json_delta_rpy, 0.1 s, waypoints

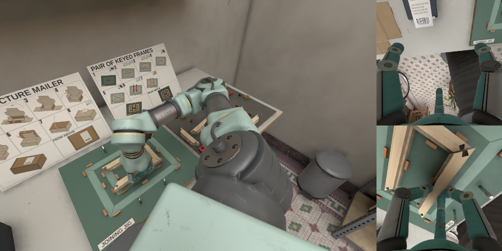R 354 -305 62, 14 -6 -99, -91 39 -15, 12, tips 0 -22 145, 4 8 142, -6 8 141. L 444 85 279, 0 0 -100, 0 -100 0, 142, tips 0 82 147, 71 -41 147, -71 -41 147. Base. Head -65 44. Camera 60 -76 619, 30 -65 -70, -91 -42 0

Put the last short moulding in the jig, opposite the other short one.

{"right": {"position": {"x": -0.2, "y": 0.4, "z": -5.0}, "rotation": {"roll": -1.0, "pitch": -2.7, "yaw": 0.3}, "grip": 0.12, "thumb": {"thumb_x": 0.0, "thumb_y": 29.7, "thumb_z": -16.9}, "index": {"index_x": -23.9, "index_y": -19.9, "index_z": -23.5}, "middle": {"middle_x": 23.0, "middle_y": -18.0, "middle_z": -20.4}}, "left": {"position": {"x": 0.2, "y": -0.2, "z": 0.1}, "rotation": {"roll": -0.1, "pitch": -0.1, "yaw": 0.0}}, "base": {"forward": 0.2, "left": 0.7, "turn_left": 0.0}, "head": {"pan": 0.5, "tilt": 0.2}}
